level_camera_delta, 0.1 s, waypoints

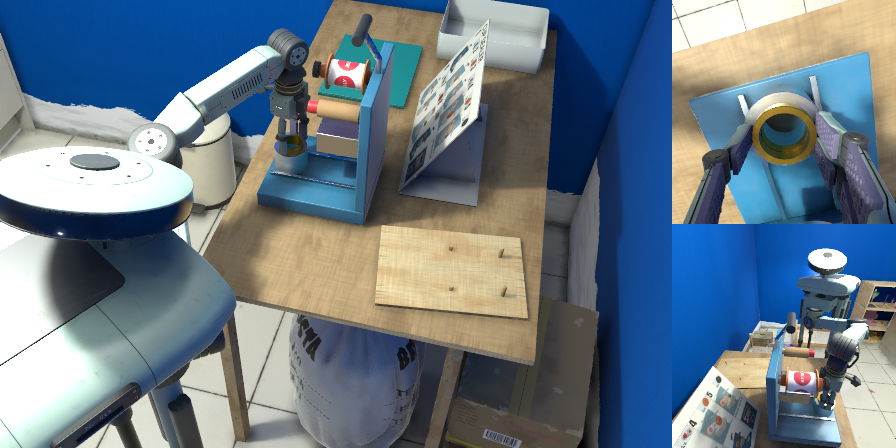R -85 1071 1302, 0 100 0, 49 0 87, 58. Base. Camera 1196, 2 72 69, 100 -2 0

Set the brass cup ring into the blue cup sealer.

R500500500499500499513 B500500500
